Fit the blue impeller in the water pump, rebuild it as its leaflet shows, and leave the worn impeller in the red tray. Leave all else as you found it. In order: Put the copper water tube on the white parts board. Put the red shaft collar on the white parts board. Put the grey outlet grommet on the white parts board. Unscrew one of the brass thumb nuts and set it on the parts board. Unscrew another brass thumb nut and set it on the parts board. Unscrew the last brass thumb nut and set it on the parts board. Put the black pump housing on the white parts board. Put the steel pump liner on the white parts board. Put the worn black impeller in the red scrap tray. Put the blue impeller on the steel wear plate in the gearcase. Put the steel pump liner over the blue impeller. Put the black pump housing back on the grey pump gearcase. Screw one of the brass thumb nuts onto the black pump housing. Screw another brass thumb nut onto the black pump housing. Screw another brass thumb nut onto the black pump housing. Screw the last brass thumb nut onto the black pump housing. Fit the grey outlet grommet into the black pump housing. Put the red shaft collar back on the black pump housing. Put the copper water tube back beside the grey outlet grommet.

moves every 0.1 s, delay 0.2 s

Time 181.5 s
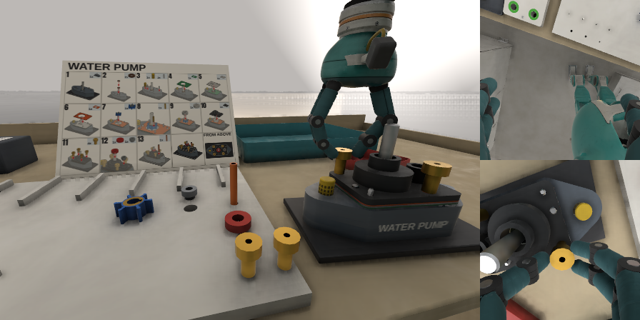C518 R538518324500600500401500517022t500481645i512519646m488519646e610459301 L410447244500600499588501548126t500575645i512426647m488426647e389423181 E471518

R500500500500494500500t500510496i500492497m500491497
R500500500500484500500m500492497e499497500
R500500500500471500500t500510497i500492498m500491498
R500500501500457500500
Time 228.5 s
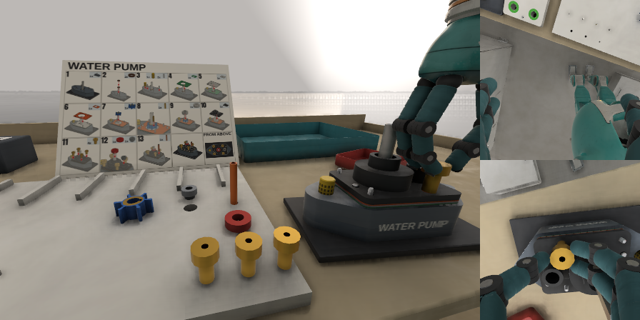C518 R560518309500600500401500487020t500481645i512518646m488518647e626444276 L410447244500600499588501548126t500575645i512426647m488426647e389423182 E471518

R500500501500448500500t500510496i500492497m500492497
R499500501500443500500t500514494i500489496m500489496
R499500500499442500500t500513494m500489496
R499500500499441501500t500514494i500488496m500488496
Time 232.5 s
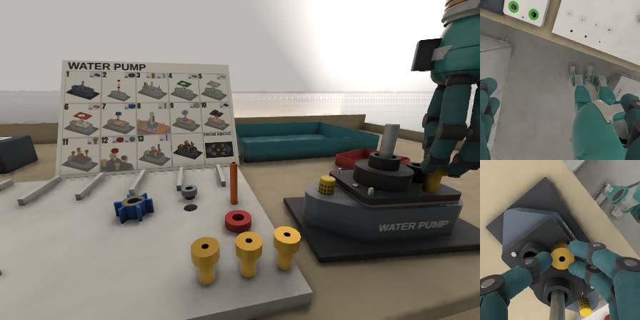C518 R560518309500600500465500406016t500483644i512517646m488516646e625443277 L410447244500600499588501548126t500575645i512426647m488426647e389423182 E471518

R500500499500446500500
R500500500500466500500
hold
R501500500500498500500
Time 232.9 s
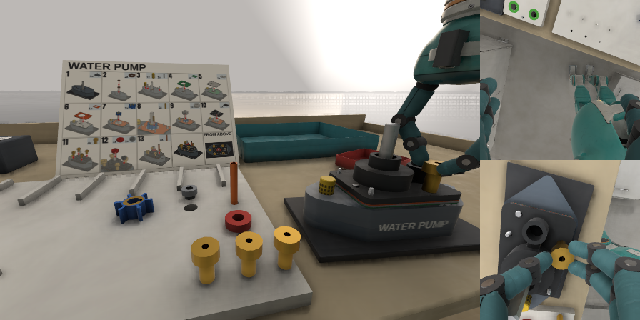C518 R559518309500600500543500410016t500483644i512517646m488516646e625443277 L410447244500600499588501548126t500575645i512426647m488426647e389423182 E471518

hold
hold
R501500500500501500500t500511496i500491497m500492497
R501500500500505500500t500504499i500497499m500497499
R501500500500517500500t500499500i500501500m500501500
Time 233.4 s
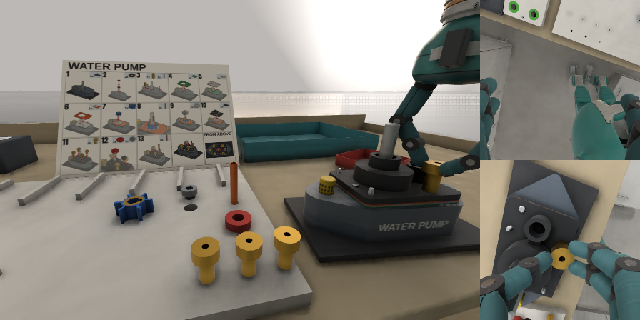C518 R559518309500600500548500412016t500483644i512517646m488516646e625443277 L410447244500600499588501548126t500575645i512426647m488426647e389423182 E471518

R501501500500532499500t500498500i500502500m500502500
R501501500500545499500
R501500500501554500500
R501499500501557500500
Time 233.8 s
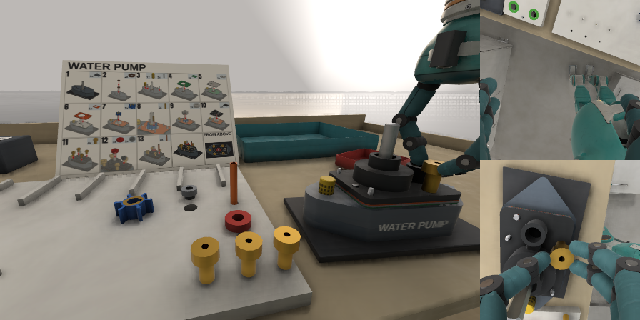C518 R559518309500600500515500401021t500481645i512518646m488518646e625443277 L410447244500600499588501548126t500575645i512426647m488426647e389423182 E471518

R501500500500558500500t500501500
R501500500500559500500
R501500499500559499500
R500500499500558499500m500498500
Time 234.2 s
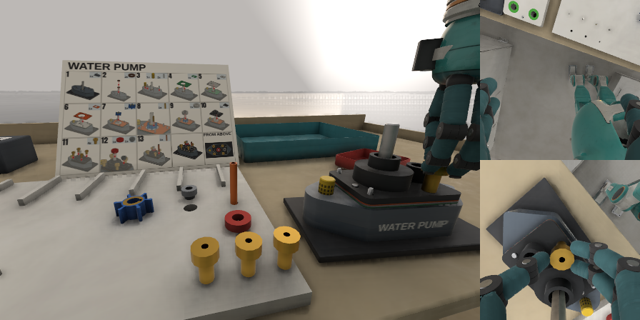C518 R560518309500600500434500425021t500481645i512519646m488519646e625442276 L410447244500600499588501548126t500575645i512426647m488426647e389423182 E471518

R500500499501554500500
R500500499500533500500
R500500499500512500500t500500499m500498499
R500500500500502500500
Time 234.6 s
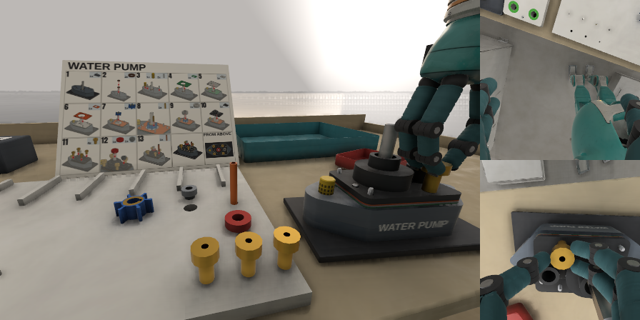C518 R560518309500600500400500497021t500481645i512519646m488519646e625442276 L410447244500600499588501548126t500575645i512426647m488426647e389423182 E471518

Rm500498499
Rt500501501i500497500m500501500
R500500500500499500500i500496501
R500501500500498500500t500502502m500501501
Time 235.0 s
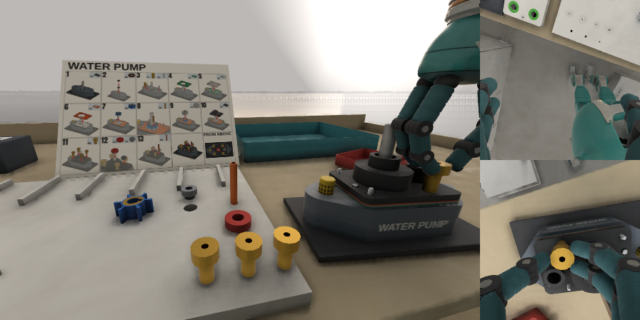C518 R560518309500600500400500501020t500481644i512519646m488518646e625442276 L410447244500600499588501548126t500575645i512426647m488426647e389423182 E471518

R501501500500497500500t500501500i500499499m500499500
R501500500500494500500t500507497i500495497m500494498
R500500500500484500500i500494497m500493498
R500500501500471500500m500494498
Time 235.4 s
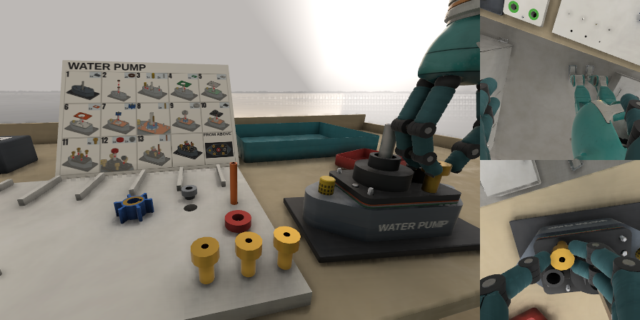C518 R560518309500600500400500497019t500482645i512517647m488519646e625442276 L410447244500600499588501548126t500575645i512426647m488426647e389423182 E471518

R500499501499457500500t500506497i500494498m500494498
R500499501499447500500t500508497i500493498m500493498
R499500501500442501500t500509496i500492497m500492497
R499500500500441501500t500511496i500491497m500491497
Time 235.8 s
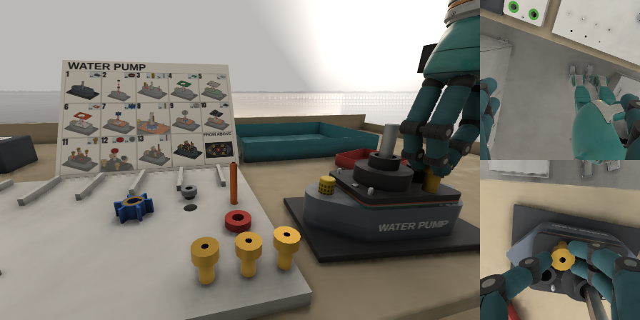C518 R560518309500600500414500448017t500484644i512516646m488518646e625442277 L410447244500600499588501548126t500575645i512426647m488426647e389423182 E471518

R499499500500441500500t500512495i500490497m500490497
R499499500499442500500t500513494i500490496m500489496
R499500500499441500500t500515494i500489496m500488496
R499500500500446501500
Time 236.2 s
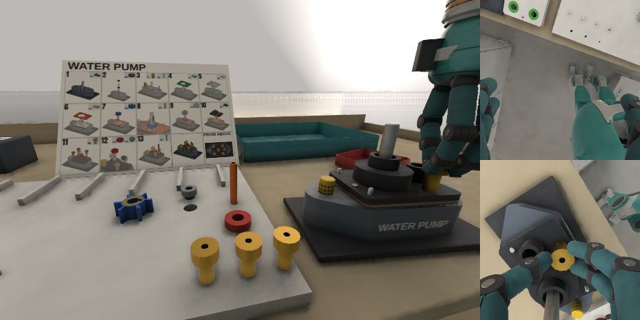C518 R560518309500600500475500403016t500484644i512515646m488517646e625442277 L410447244500600499588501548126t500575645i512426647m488426647e389423182 E471518

R500499499500467501500
R500499499500489500500t500512495i500491497m500491497
Rt500510496i500493498m500493498
Rt500511496i500492498m500492498
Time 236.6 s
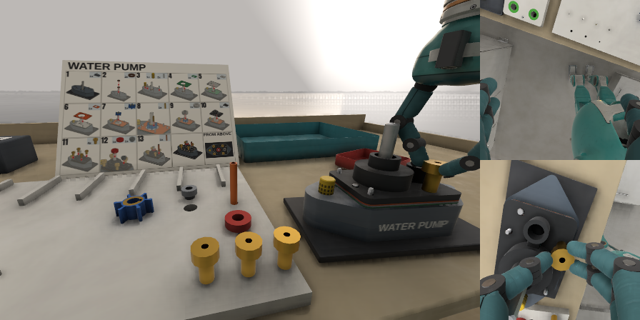C518 R559518309500600500547500412015t500484644i512515646m488517646e625443277 L410447244500600499588501548126t500575645i512426647m488426647e389423182 E471518

Rt500510496i500493498m500493498
hold
Rt500505498i500496499m500496499
R500500500500501500500t500501500i500500499m500500499
R500500500500510500500t500499500i500502500m500502500
R501500500500524500500t500498500i500503500m500502500
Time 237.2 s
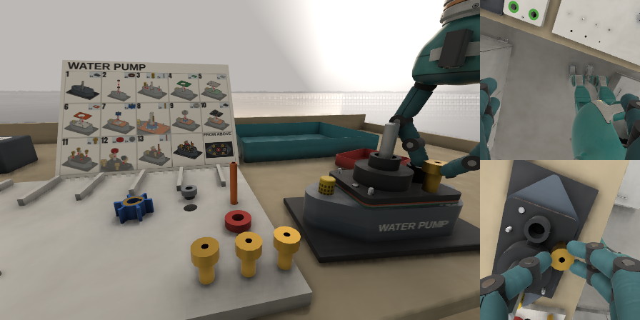C518 R559518309500600500547500412016t500483645i512515646m488517646e625443277 L410447244500600499588501548126t500575645i512426647m488426647e389423182 E471518

R501500500500538500500i500502500
R501500500501550499500
R501500500501557499500
R501500499500558500500e501502499
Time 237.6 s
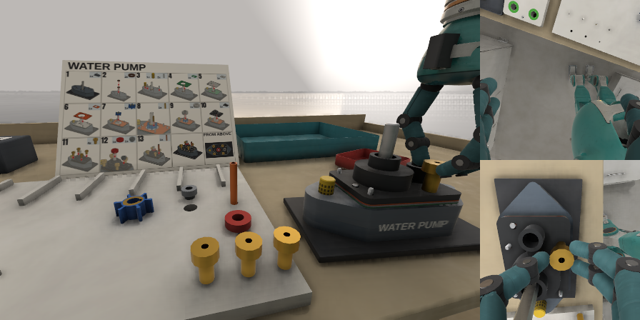C518 R560518309500600500494500400021t500480645i512518646m488519646e625442277 L410447244500600499588501548126t500575645i512426647m488426647e389423182 E471518

R501500500500558500500
R500500500501558499500i500501500
R500500499501559499500
R500500499500558500500
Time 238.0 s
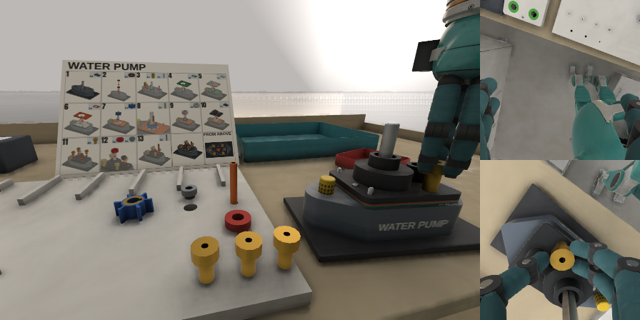C518 R560518309500600500426500433022t500481645i512519646m488520646e625443277 L410447244500600499588501548126t500575645i512426647m488426647e389423182 E471518

R501500499500545500500
R500500500500521500500t500499500
R500500500
R500500500500501500500
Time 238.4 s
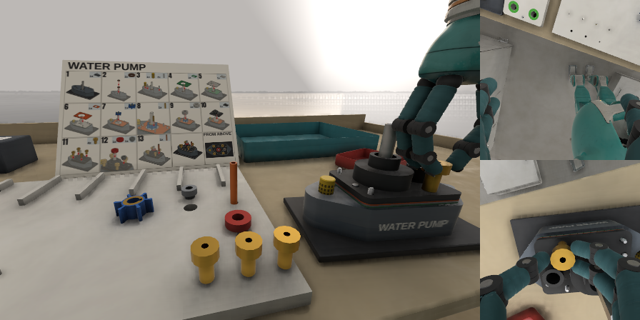C518 R560518309500600500400500500022t500480645i512519646m488520646e625442276 L410447244500600499588501548126t500575645i512426647m488426647e389423182 E471518

Ri500501500
hold
R500500500500499500500t500504500i500496500m500496500
R500500500500498500500
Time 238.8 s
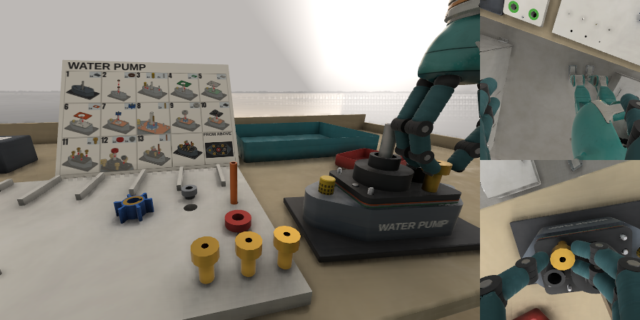C518 R560518309500600500400500501023t500480645i512520646m488520646e625442276 L410447244500600499588501548126t500575645i512426647m488426647e389423182 E471518

R500500500500497500500m500496500
R500500500500497500500t500502499i500498499m500498499
R500500500500490500500t500508496i500494497m500493497
R500500500500478500500t500515494i500489496m500489496
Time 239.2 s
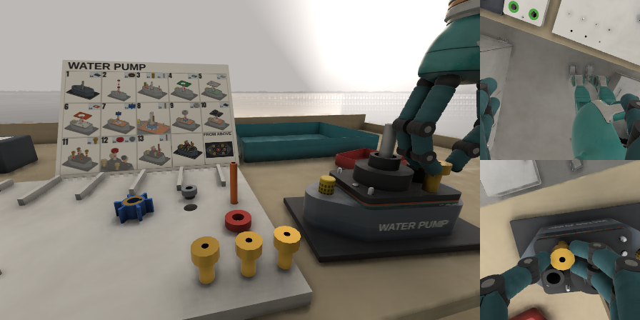C518 R560517309500600500400500498019t500482645i512518647m488518647e625442276 L410447244500600499588501548126t500575645i512426647m488426647e389423182 E471518

R500500500500464500500t500515494i500488496m500489496
R500500501500451500500t500515494i500488496m500488496
R499500501499444501500i500488496
R499499500499442501500
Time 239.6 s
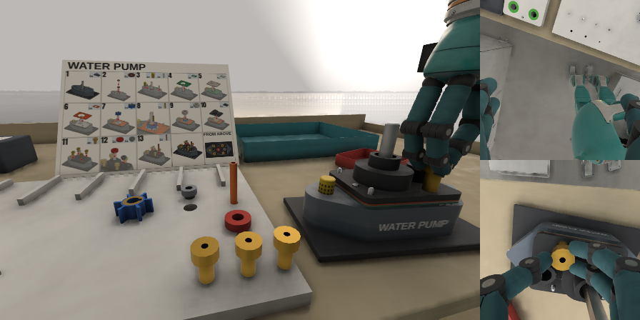C518 R560518309500600500415500448016t500484644i512517646m488516646e625442276 L410447244500600499588501548126t500575645i512426647m488426647e389423182 E471518

R499500500500442500500
R499500500500442500500
R499500500499442500500
R499500499499441501500
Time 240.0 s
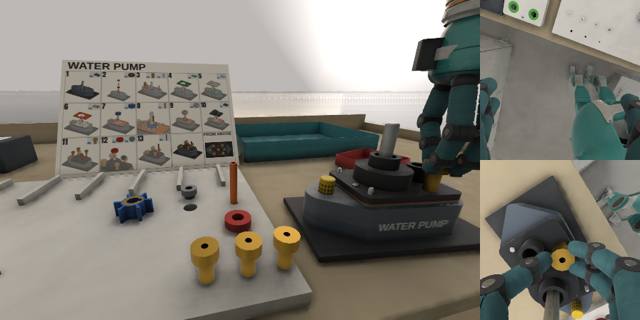C518 R560518309500600500475500403015t500484644i512516646m488516646e625442277 L410447244500600499588501548126t500575645i512426647m488426647e389423182 E471518

R500500499500455501500
R500500499500479500500
hold
hold
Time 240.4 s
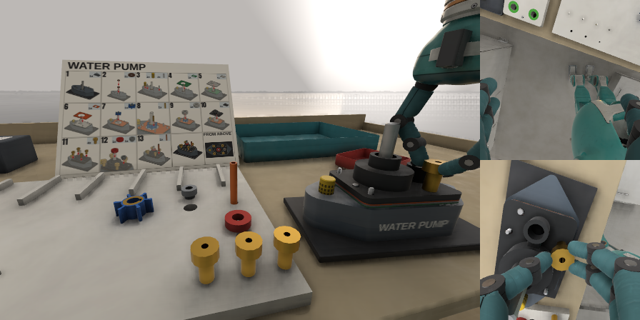C518 R559518309500600500547500412015t500484644i512516646m488516646e625443277 L410447244500600499588501548126t500575645i512426647m488426647e389423182 E471518

R500500499500501500500t500511495i500492497m500492497
R501500499500504500500t500504499i500497499m500497499
R501500500500517500500t500499500i500501500m500501500
R501500500500532500500t500498500i500502500m500502500
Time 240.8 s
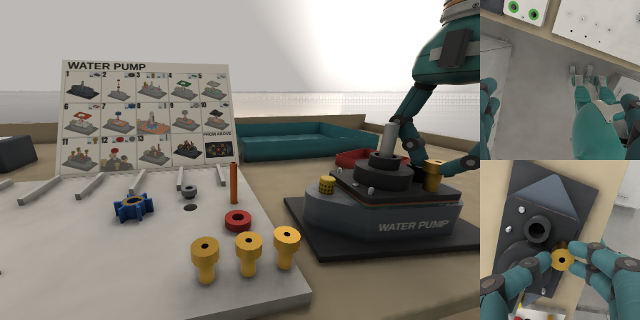C518 R559518309500600500547500412016t500483644i512516646m488516646e625443277 L410447244500600499588501548126t500575645i512426647m488426647e389423182 E471518

R501500500500545499500i500502500
R501500500501554499500
R501500500501557500500
R501500500501558500500
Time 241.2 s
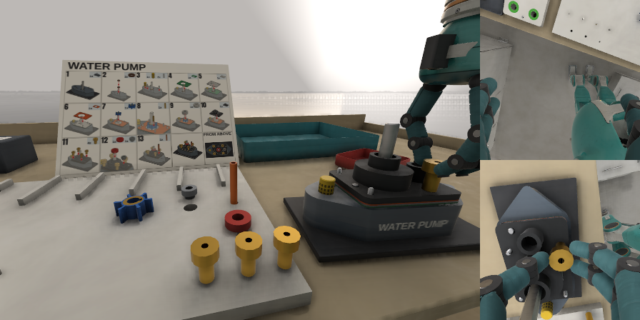C518 R560518309500600500494500400021t500480645i512518646m488519646e625442277 L410447244500600499588501548126t500575645i512426647m488426647e389423182 E471518

R501500500500558499500
R500500499500558499500e502503501
R500500499501558500500
R500500500501555500500
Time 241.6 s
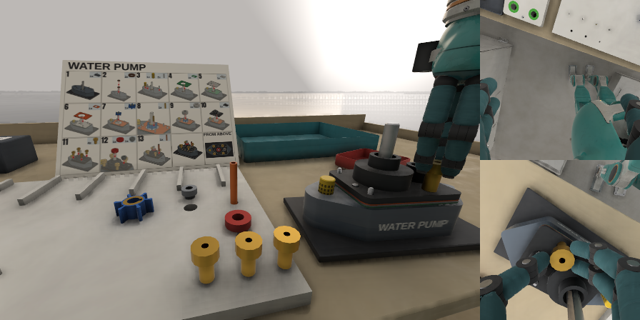C518 R560518309500600500419500441021t500481645i512519646m488519646e625442277 L410447244500600499588501548126t500575645i512426647m488426647e389423182 E471518

R501500499500534500500
R500500499500512500500
R500500500
hold
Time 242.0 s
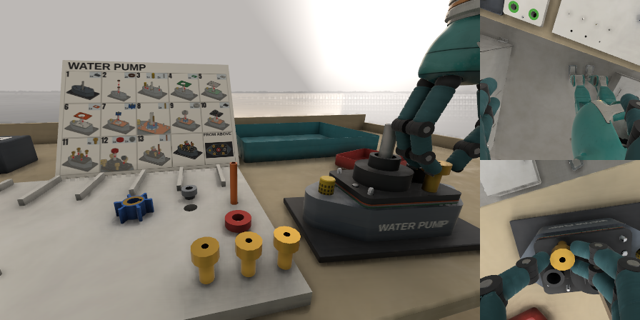C518 R560518308500600500400500500021t500481645i512519646m488519646e625442276 L410447244500600499588501548126t500575645i512426647m488426647e389423182 E471518

Rt500502501i500497501m500501500
R500500500500499500500t500503501
R500500500499498500500t500499500i500501500m500500501
R500500500499497500500t500503498i500498498m500496499
R500500500500494500500t500507497i500495498m500493498
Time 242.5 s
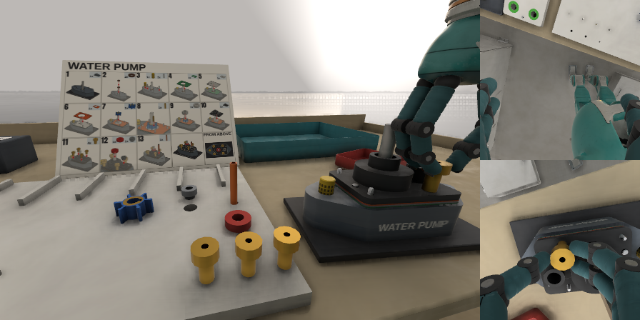C518 R560518309500600500400500501020t500482645i512518647m488520646e625442276 L410447244500600499588501548126t500575645i512426647m488426647e389423182 E471518

R500500500500484500500t500506498i500496499m500494498
R500499501500471500500t500506498i500495499m500494498
R500499501500457501500t500508497i500494498m500492498
R500500501500447501500i500493498
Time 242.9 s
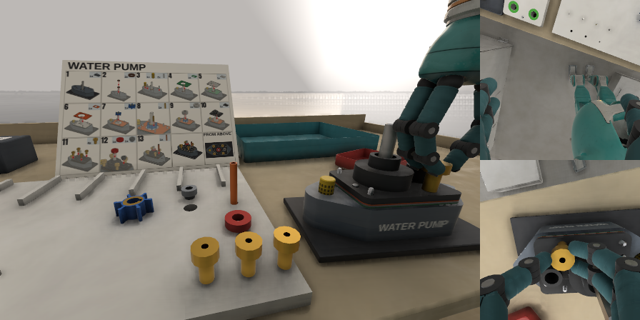C518 R560518308500600500401500487017t500483644i512517646m488518646e625442276 L410447244500600499588501548126t500575645i512426647m488426647e389423182 E471518

R500500501500443500500t500509496m500492497
R499500500499441500500t500511496i500492497m500490497
R499500500499441500500t500512495i500491497m500489496
R499499500500442501500t500513495m500489496
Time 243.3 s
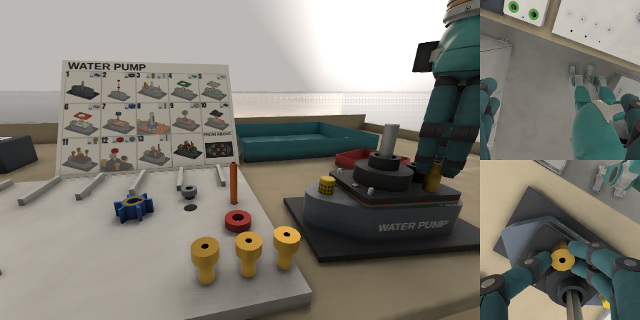C518 R560518309500600500436500423016t500484644i512516646m488518646e625442277 L410447244500600499588501548126t500575645i512426647m488426647e389423182 E471518

R499499500500442501500t500515494i500489496m500487495
R499500499499446500500
R500500499499466500500
R500500499500488500500
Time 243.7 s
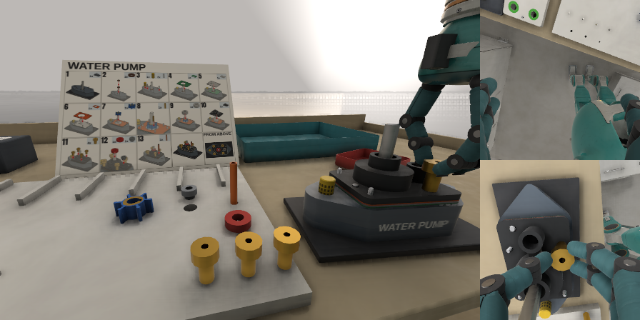C518 R559518309500600500520500402015t500484644i512516646m488517646e625443277 L410447244500600499588501548126t500575645i512426647m488426647e389423182 E471518

Rt500512495i500492497m500490496
Rt500514494i500490496m500489496
Rt500511496i500492497m500491497
R500500500500501500500t500504499i500497499m500497499
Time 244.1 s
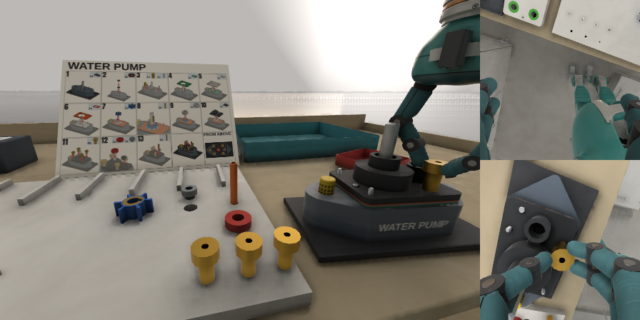C518 R559518309500600500548500412015t500484644i512515646m488517646e625443277 L410447244500600499588501548126t500575645i512426647m488426647e389423182 E471518

R501499500500504500500t500499500i500501500m500501500
R501500500500517500500t500498500i500502500m500502500
R501500500500532500500
R501500500500545500500
R501500500501554500500
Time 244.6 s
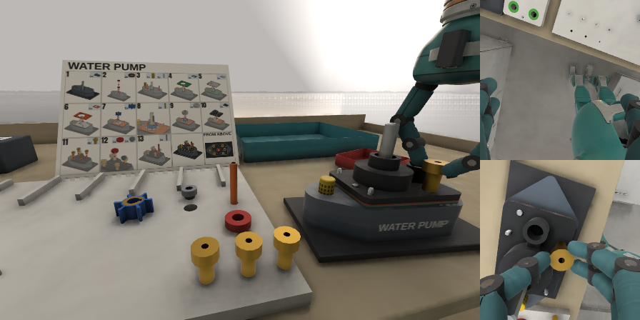C518 R559518309500600500531500405020t500481645i512517646m488519646e625443277 L410447244500600499588501548126t500575645i512426647m488426647e389423182 E471518

R500500500501557499500
R500500499500558499500
R501500500500558500500
R501500500501558500500
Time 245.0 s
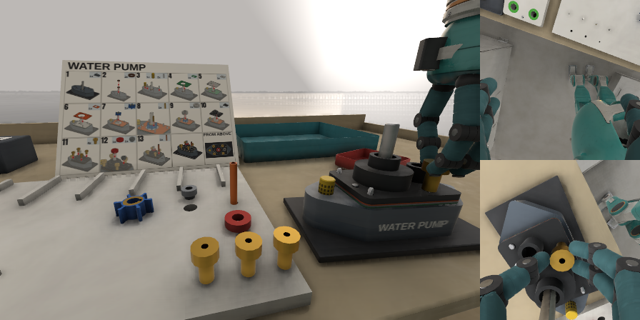C518 R560518309500600500462500407021t500481645i512518646m488520646e625442277 L410447244500600499588501548126t500575645i512426647m488426647e389423182 E471518

R500500499501558499500e501502500
R500500499500555499500
R500500500500534500500
R501500500500512500500
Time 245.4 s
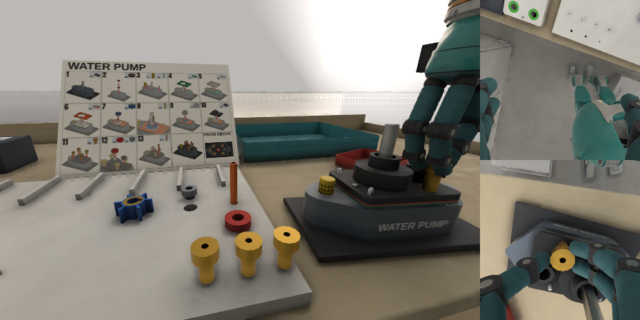C518 R560518309500600500404500471021t500481645i512518646m488520646e625442276 L410447244500600499588501548126t500575645i512426647m488426647e389423182 E471518

hold
hold
R500500500500499500500t500502501i500501501m500497501
R500500500500498500500t500503501m500496501
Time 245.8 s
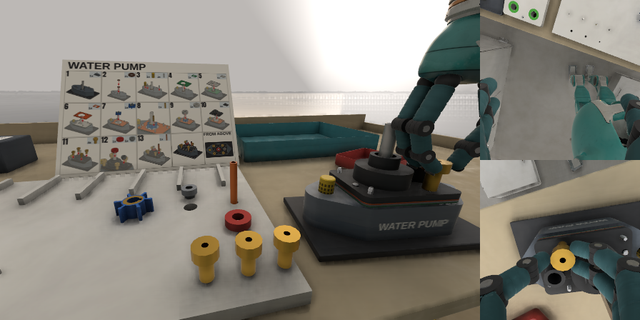C518 R560517308500600500400500501021t500481645i512519646m488520646e625442276 L410447244500600499588501548126t500575645i512426647m488426647e389423182 E471518

R500499500500497500500t500499500m500501500
R500500501500494500500t500505498i500495499m500496498
R500500501500484500500t500511495i500490497m500491496
R500500500500471500500t500513495i500489496m500489496
